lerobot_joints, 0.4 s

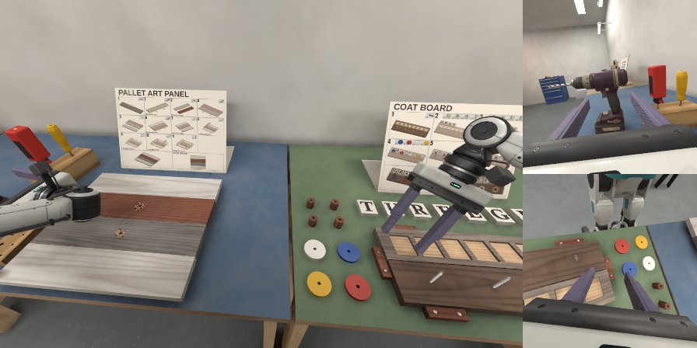R joints 75 61 -76 78 111 -99 45, 433 -333 93, -29 40 -87, 48 85 23, 70. L joints 79 58 -111 83 5 -102 -58, 524 646 168, 23 97 0, 97 -23 0, 96. Torso joints 319. Base. Head 0 40. Camera 155 0 518, 77 0 -64, 0 -100 0
{"right_j1.pos": 74.9, "right_j2.pos": 60.7, "right_j3.pos": -76.1, "right_j4.pos": 78.0, "right_j5.pos": 110.9, "right_j6.pos": -98.7, "right_j7.pos": 44.9, "right_grip.pos": 55, "left_j1.pos": 79.4, "left_j2.pos": 57.6, "left_j3.pos": -111.4, "left_j4.pos": 82.7, "left_j5.pos": 4.9, "left_j6.pos": -101.7, "left_j7.pos": -58.3, "left_grip.pos": 75, "t1.pos": 318.9, "forward.pos": 0.0, "left.pos": 0.0, "turn_left.pos": 0.0, "pan.pos": -0.1, "tilt.pos": 40.0}

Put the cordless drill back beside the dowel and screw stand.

{"right_j1.pos": 75.1, "right_j2.pos": 60.8, "right_j3.pos": -76.0, "right_j4.pos": 78.1, "right_j5.pos": 110.9, "right_j6.pos": -98.8, "right_j7.pos": 45.0, "right_grip.pos": 55, "left_j1.pos": 80.1, "left_j2.pos": 57.0, "left_j3.pos": -111.4, "left_j4.pos": 85.8, "left_j5.pos": 5.3, "left_j6.pos": -105.7, "left_j7.pos": -58.5, "left_grip.pos": 75, "t1.pos": 317.9, "forward.pos": 0.2, "left.pos": 0.0, "turn_left.pos": 0.0, "pan.pos": -0.1, "tilt.pos": 40.0}
